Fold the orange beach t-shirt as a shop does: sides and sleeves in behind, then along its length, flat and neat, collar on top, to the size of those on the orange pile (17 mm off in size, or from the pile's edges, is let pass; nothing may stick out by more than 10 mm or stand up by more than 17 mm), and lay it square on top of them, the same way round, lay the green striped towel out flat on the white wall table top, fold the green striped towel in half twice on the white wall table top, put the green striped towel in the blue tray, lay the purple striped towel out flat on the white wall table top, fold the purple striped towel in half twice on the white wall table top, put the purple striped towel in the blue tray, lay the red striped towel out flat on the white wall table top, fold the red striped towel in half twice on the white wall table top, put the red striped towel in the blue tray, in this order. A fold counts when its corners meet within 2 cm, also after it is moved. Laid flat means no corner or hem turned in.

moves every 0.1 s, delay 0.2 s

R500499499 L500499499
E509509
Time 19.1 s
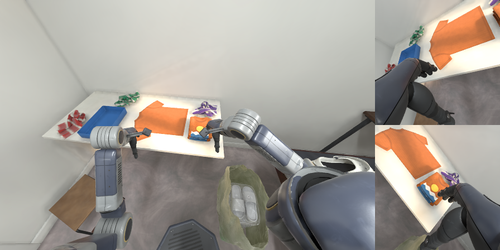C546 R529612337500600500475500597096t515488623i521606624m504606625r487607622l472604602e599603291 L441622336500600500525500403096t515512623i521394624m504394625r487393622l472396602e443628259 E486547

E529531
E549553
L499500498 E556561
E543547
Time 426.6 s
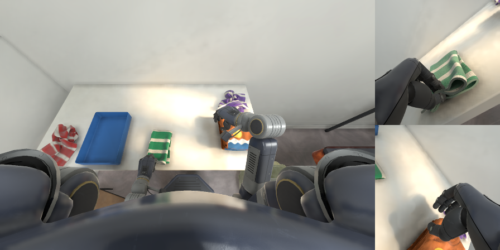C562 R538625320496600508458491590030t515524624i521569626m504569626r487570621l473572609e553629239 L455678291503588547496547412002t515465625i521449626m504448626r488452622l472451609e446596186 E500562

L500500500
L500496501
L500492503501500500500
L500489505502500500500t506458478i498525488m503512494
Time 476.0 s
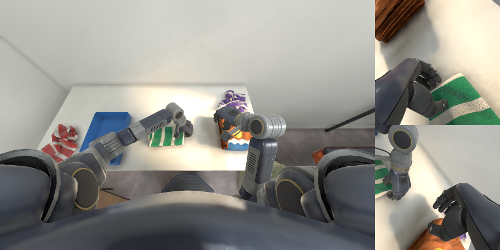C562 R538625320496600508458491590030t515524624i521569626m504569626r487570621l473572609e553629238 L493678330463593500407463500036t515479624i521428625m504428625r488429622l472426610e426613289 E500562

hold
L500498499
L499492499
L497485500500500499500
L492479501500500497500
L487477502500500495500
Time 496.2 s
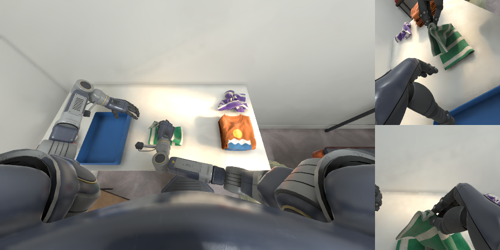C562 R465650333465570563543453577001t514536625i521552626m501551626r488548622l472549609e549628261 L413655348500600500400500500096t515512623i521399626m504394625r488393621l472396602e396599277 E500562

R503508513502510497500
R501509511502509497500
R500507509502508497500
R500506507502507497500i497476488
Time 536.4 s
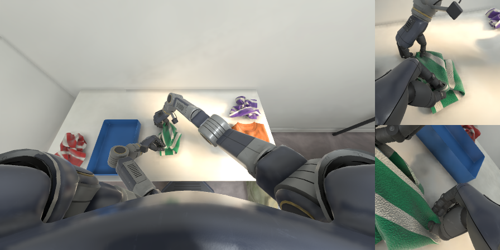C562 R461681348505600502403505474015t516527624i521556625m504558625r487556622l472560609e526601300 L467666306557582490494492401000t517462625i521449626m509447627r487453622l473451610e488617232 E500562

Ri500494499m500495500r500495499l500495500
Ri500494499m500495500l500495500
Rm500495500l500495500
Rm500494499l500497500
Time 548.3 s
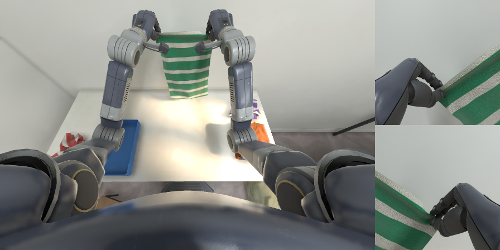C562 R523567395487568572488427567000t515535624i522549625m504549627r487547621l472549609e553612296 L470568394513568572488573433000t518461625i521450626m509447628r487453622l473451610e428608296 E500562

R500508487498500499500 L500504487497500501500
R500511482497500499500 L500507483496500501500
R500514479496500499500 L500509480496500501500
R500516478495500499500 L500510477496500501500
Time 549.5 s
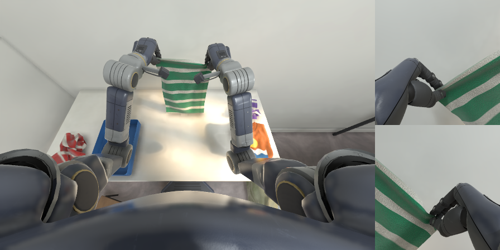C562 R523586372489579561486439578000t515535624i521549625m504549627r487547621l472549609e553623279 L471581372511579561487561422000t518461625i521450626m509447627r487453622l473451610e434619283 E500562

R501518477495500499500 L500516478496500501500
R500518478495500499500 L500516478495500501500
R500518478495500499500 L500517478495500501500
R500518477495500499500 L500518477495500501500
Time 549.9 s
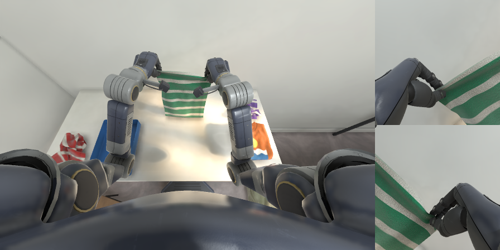C562 R523595362490583555486444581000t515535624i521549625m504549627r487547621l472549609e554627269 L471589362510583556486556419000t518461625i521449626m509447627r487453622l473451610e436623275 E500562

R501518477496500499500 L500518477495500501500
R501518477496499499500 L500517477495500501500
R500518478495499499500 L500518477495500501500
R500518478494500499500 L500518478495500501500
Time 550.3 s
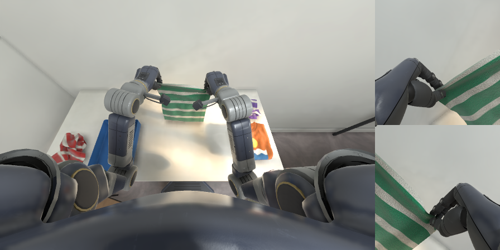C562 R523603353491586550485449585000t515535624i521549625m504549626r487547621l472549609e554629258 L471597353509586550485550415000t518461625i521449626m509446627r487453622l473451610e439627265 E500562

R501518478495500499500 L500519478495500501500
R500518478495500499500 L500519478494500501500
R500518478495500499500 L500518478494500501500
R500519478494500499500 L500518478495500501500
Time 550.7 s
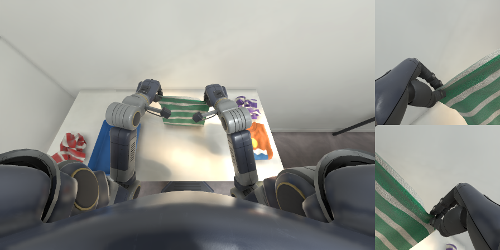C562 R523611343492590543484456588000t515535624i521549625m504549626r487547621l472549609e555630247 L471605343508590543485544411000t518461625i521449626m509446627r487453622l473451610e444629252 E500562

R500519478494500499500 L500519478494500502500
R500518478494500499500 L500518478494500501500
R500518478494500499500 L500518478494500501500
R501519478494500499500 L500518478494500501500
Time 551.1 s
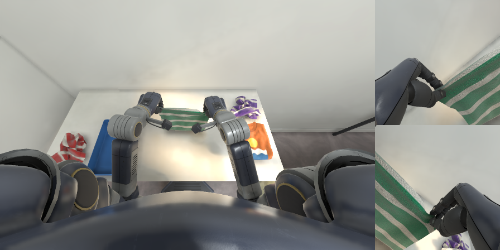C562 R523620334494593535484464592000t515535624i521549625m504549626r487547621l472549609e556629236 L471614334506593535484535408000t518460625i521449626m509446627r487453622l473451610e449629239 E500562

R500519478494500499500 L500519478493500501500e515491471
R500519478493500498500 L500519478493500502500
R500517480493500498500 L500517480494500502500
R500516482494500499500 L500516482495501501500
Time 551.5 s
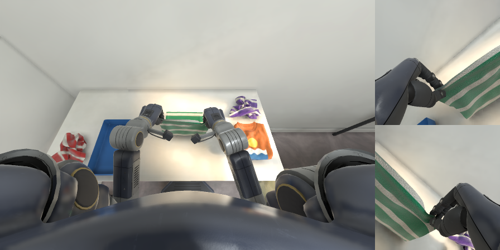C562 R523628324495596527484473595000t515535624i521549625m504549626r487547621l472549609e558626226 L471622324505596526484526405000t518460625i521449626m509446627r487453622l473451610e455626226 E500562

R500513485495500499500 L500513485495500500500
R500510488 L500509488496500501500
R500506493498499500500 L499505493
L499502498499500500500
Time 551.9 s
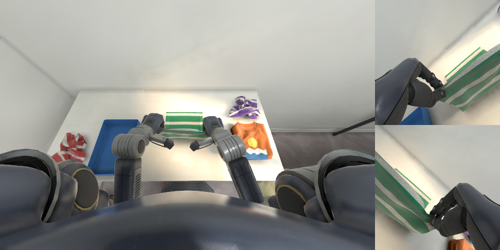C562 R523635317497598519483481597000t515535624i521549625m504549626r487547621l472549609e560623219 L471629317503598519483519403000t518460625i521449626m509446627r487453622l473451610e459621216 E500562

hold
L500500500
hold
hold
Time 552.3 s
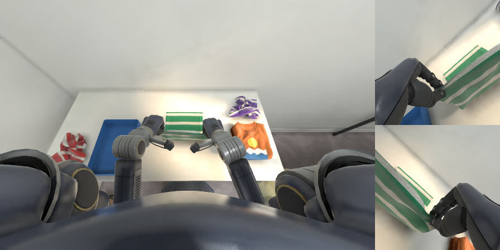C562 R523636316497598517482482597000t515535624i521549625m504549626r487547621l472549609e560623217 L471630316503598517483518403000t518460625i521449626m509446627r487453622l473451610e460620214 E500562

hold
hold
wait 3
R500501503499501499500 L499501503
R500502507 L499502508499500500500
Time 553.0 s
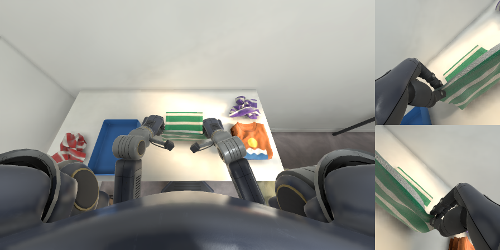C562 R523636316497598517483482597000t515535624i521549625m504549626r487547621l472549609e560623217 L471630316503598517483518403000t518460625i521449626m509446627r487453622l473451610e460620214 E500562

R500504512498500500500 L499504514498499501500
R500506515497500500500 L499506518497499501500
R500507517496501499500 L499508521496499500500
R499508518496501499500 L499509522496499500500
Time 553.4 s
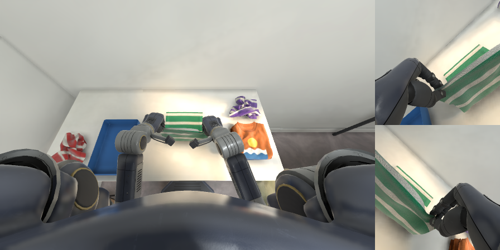C562 R523637320497599515483485597000t515535624i521549625m504549626r487547621l472549609e559625222 L471631320502599516484516403000t518460625i521449626m509446627r487453622l473451610e458623219 E500562

R499510518497501499500 L499510522496499501500
R500511517497501499500 L498511521496499501500
R500511517 L498512520496499501500
R500512517498501500500 L499513519496499501500
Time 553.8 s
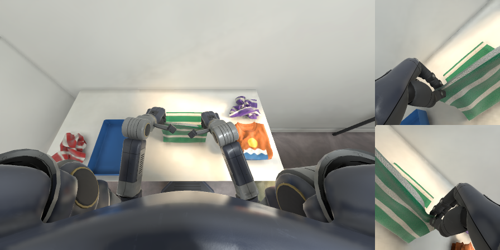C562 R523642327499600510485490598000t515535624i521549625m504549626r487547621l472549609e557628232 L470636330501600509485509402000t518461625i521449626m509446627r487453622l473451610e452628233 E500562

R500514516498502500500 L500514519495499500500
R500514515498501499500 L499515519495499500500
R500514515498501499500 L499516519495499501500
R500514515498501500500 L499516518495499501500
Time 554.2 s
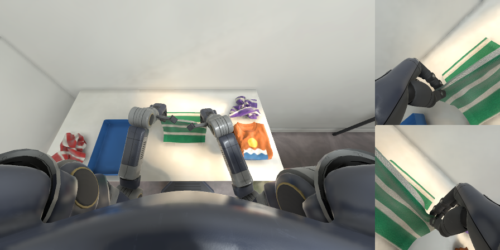C562 R522647335499600506486494599000t515535624i521549625m504549626r487547621l472549609e556629240 L470642338501600502487502401000t518461625i521449626m509446627r487453622l473451610e447630245 E500562

R500515515498502500500 L499516518495499501500
R500515514498502500500 L500516518495498500500
R500514514498501499500 L500516518495498500500
R501514514498501499500 L499517518494499501500
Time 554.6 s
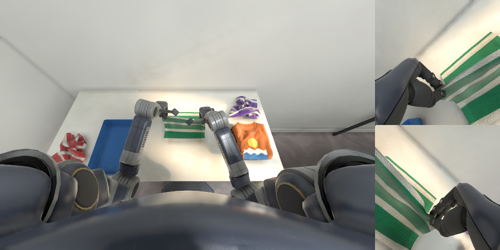C562 R522654342500600503489497599000t515535624i521549625m504549626r487547621l472549609e555630246 L470649346499600494488494401000t518461625i521449626m509446627r487453622l473451610e442629256 E500562

R500515514497501500500 L499517517494499501500
R500515514497501500500 L500517517494499501500
R501514513498501500500 L500518517493499501500
R501515513498501500500 L500518517493499500500
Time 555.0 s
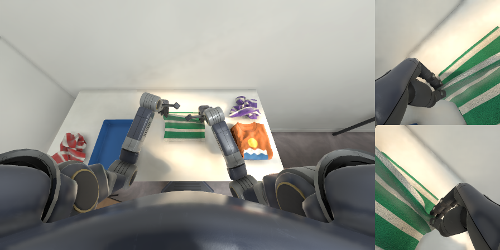C562 R522660348500600498490502599000t515535624i521549625m504549626r487547621l472549609e555629252 L470657354498599485491485402000t518461625i521449626m509446627r487453622l473451610e439627266 E500562

R501515513498501500500 L500518517493499500500
R501514513498501499500 L500518516492499501500
R501513512498501499500 L500517515492499501500e498486528
R501512510498501500500 L500516513493499501500
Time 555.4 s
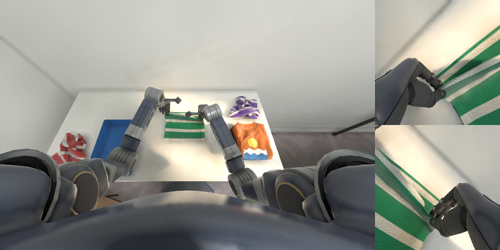C562 R522667354500600495492505600000t515535624i521549625m504549626r487547621l472549609e554629259 L470665361498596474492474404000t518461625i521449626m509446627r487453622l473451610e438623277 E500562

R501510508498501500500 L499513509494499500500
R501507505 L500508506496500500500
L500504502498500500500
hold
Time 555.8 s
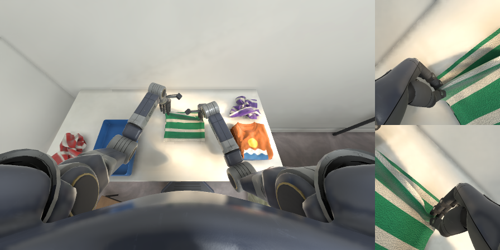C562 R522672358501600492493508599000t515535624i521549625m504549626r487547621l472549609e554628264 L469671366498593464494464407000t518461625i521449626m509446627r487453622l473451610e438617287 E500562

hold
R500500499
hold
L499501499
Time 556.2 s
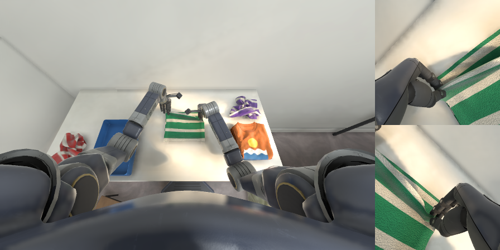C562 R522672359501600492493508599000t515535624i521549625m504549626r487547621l472549609e554628265 L470671367498593463494463407000t518461625i521449626m509446627r487453622l473451610e438616289 E500562

R501500499 L500502500499500501500
R500501500 L500503501498500501500
R500502501501501500500 L500505503496500500500
R500503502 L499506505495500500500
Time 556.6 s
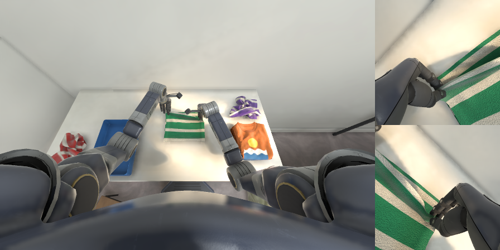C562 R522672359501600492493508599000t515535624i521549625m504549626r487547621l472549609e554628265 L470672367497592462494462408000t518461625i521449626m509446627r487453622l473451610e439616290 E500562

R500505502502500500500 L499508506494499500500
R500505503503500500500 L499508506493499501500
R500506502504500500500 L499508506493499501500
R500505502504500500500 L499507505494499500500
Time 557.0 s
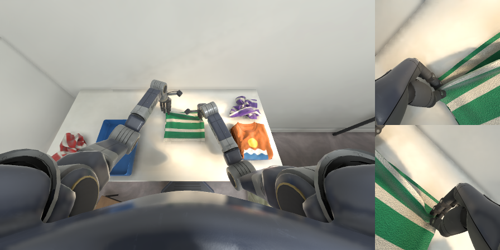C562 R522674361500600494494506600000t515535624i521549625m504549626r487547621l472549609e553627265 L469675370498589455496454411000t518461625i521449626m509446627r487453622l473451610e441612295 E500562

R500504501503500500500 L499506503495499500500
R500503500503500500500 L499504501496499500500
hold
hold
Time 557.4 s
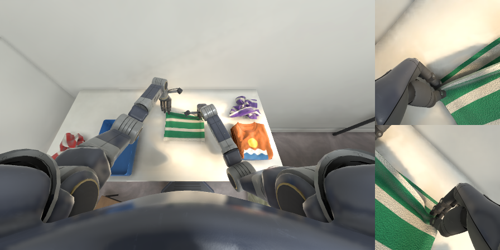C562 R521676363500600499495501600000t515535624i521549625m504549626r487547621l472549609e553628264 L469677372498585447497447415000t518461625i521449626m509446627r487453622l473451610e445605303 E500562

hold
R501500499t505536483m501488493
R501500501t503525489i498489494m500497496r500507501l498506501
R501500502t501503498i500510501m500515501r499514501l498515501
R501500503t501485501i500523501m500526502r499522501l500523500 L500501498
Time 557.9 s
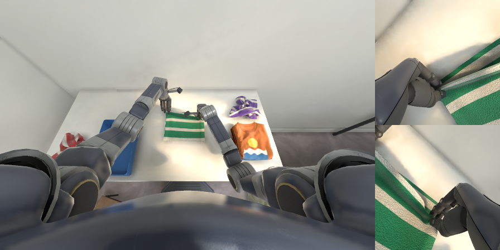C562 R521676363500600500495500600000t514535624i521549625m504549626r487547621l472549609e553628264 L469678372499584446497446416000t518461625i521449626m509446627r487453622l473451610e446603305 E500562

R501499503t501481502i501522500m501520500r500521500l502520499
R500498503t500483501i500516498m501512498r501513499
R500498502t500494500i500505499r501506499l501506499
R499499501
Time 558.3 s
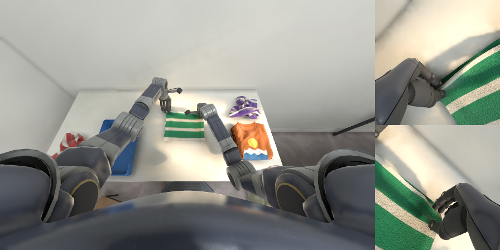C562 R522676364500600500495500600031t515525624i521569626m504571627r486569622l472571610e553627265 L469678372499584446498446416000t518461625i521449626m509446627r487453622l473451610e446603305 E500562

hold
R500499500t500501500 L500499499
hold
Rm500499500
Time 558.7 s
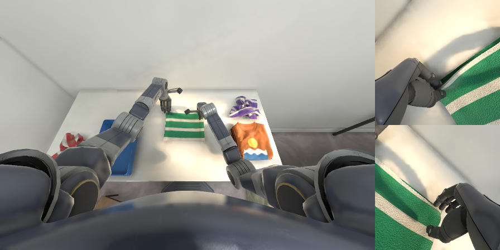C562 R521676365500600500495500600041t515519624i521575625m504575625r487575621l472577609e553627266 L469678372498584446497446416000t518461625i521449626m509446627r487453622l473451610e446603304 E500562

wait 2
R500498499t500497500i500503500m500503500r500503500l500503500 L500498499t502466482i498519491m496513493r500497500l499498500
R500496498 L500498500t499487494i499502498m495500497r499489501l496488501
R500494498 L500498501t497514500i501484501m496485499r499477502l497476501
R500493497 L500497502t497525500i500477499m498479499r500478500l501478500
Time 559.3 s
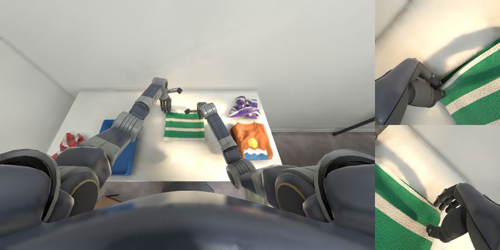C562 R522676366500600500495500600041t515519624i521575625m504575625r487576621l472578609e553627267 L469678372499584446497446416000t518460625i521449626m508446627r487452622l473451609e446603305 E500562

R500490496 L500497503t497527500i500477498m499481499r501486499l502484499
R500488494 L500497503t499514500i500487499m499489499r501491499l501491499
R500488493 L500497505t500503500i500496500r500494499l501495499
R500488493 L500497508
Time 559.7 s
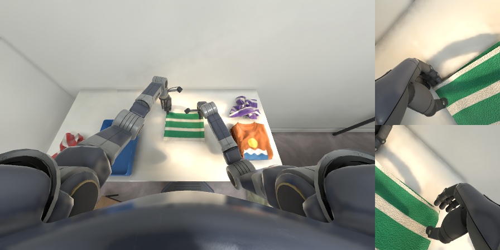C562 R521673365500600500495500600046t515517624i521577625m504577625r487578621l472580609e553627266 L469677374499584446497446416039t515481624i521426625m504427625r487429622l471426610e447601306 E500562

R500488492 L500497508i500501500r500498500
R500489491 L500497507
R500493494 L500497503
hold
